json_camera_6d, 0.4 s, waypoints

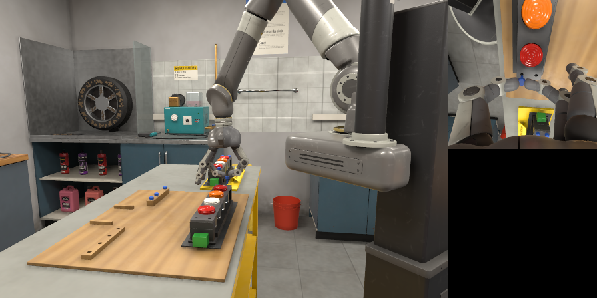R 9 95 1068, 6 99 14, -98 3 17, 8, tips 0 -18 158, 30 94 177, 0 13 160, -30 94 176. Base. Camera 369, -1 -99 -15
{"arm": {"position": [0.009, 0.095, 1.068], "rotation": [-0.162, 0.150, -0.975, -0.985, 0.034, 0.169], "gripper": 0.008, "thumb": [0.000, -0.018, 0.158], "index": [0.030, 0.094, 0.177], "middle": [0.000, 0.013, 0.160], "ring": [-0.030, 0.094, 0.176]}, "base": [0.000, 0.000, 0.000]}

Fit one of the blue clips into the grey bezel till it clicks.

{"arm": {"position": [0.010, 0.103, 1.068], "rotation": [-0.162, 0.150, -0.975, -0.985, 0.035, 0.169], "gripper": 0.000, "thumb": [0.000, -0.008, 0.153], "index": [0.030, 0.094, 0.177], "middle": [0.000, -0.001, 0.153], "ring": [-0.030, 0.094, 0.176]}, "base": [0.000, 0.000, 0.000]}
